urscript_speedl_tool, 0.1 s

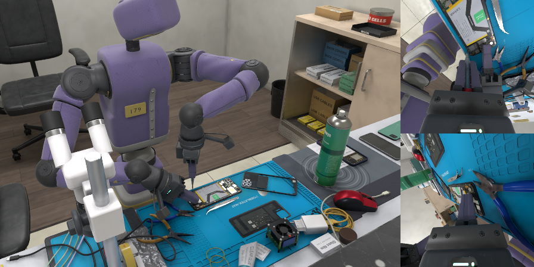R -14 644 692, 79 60 9, -60 80 -7, 0. L -18 586 737, 1 100 0, -11 0 -99, 8. Camera 666, 0 53 85, 100 -1 0

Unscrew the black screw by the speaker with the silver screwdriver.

speedl(in_tool([0.006, -0.018, -0.023, 0.01, 0.00, -0.07]), a=5) # right
rq_move(255) # right
speedl(in_tool([0.004, 0.002, -0.028, 0.00, 0.00, 0.00]), a=5) # left
rq_move(255) # left
